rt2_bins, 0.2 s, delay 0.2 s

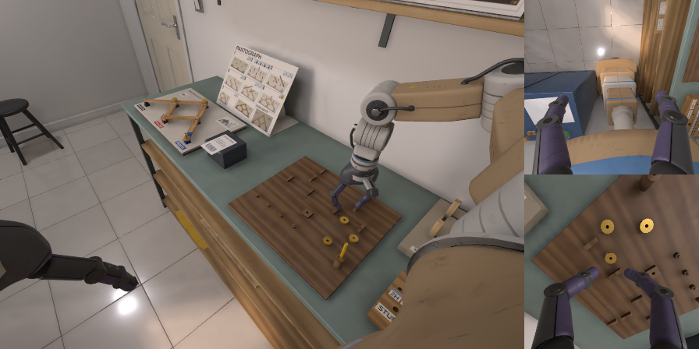R 289 -550 93, 0 0 -100, 61 79 0, 37, tips 0 -27 145, 0 26 146. L 284 48 350, -1 0 -100, 0 -100 0, 126, tips 0 75 146, 0 -74 147. Base. Head -40 42. Camera 80 -57 639, 57 -48 -67, -64 -77 0

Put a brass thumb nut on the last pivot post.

0 128 128 123 128 128 128 180 128 128 128 128 128 128 128 128 128 128 128 128 0 128 128 128 128 128 128 128 128 128 128 128
